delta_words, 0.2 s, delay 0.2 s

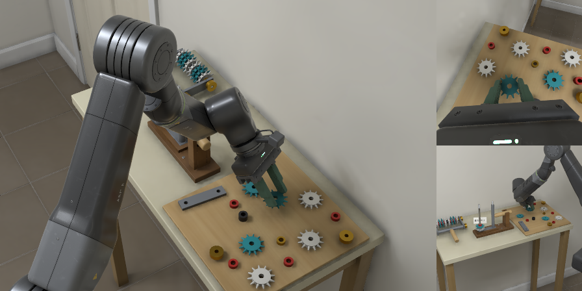R 123 1047 927, 46 84 -29, -53 0 -85, 37. Camera 1102, 0 70 72, 100 0 0

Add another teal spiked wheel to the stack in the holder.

R left 50 up 58 away 53 ccw 3 close 10
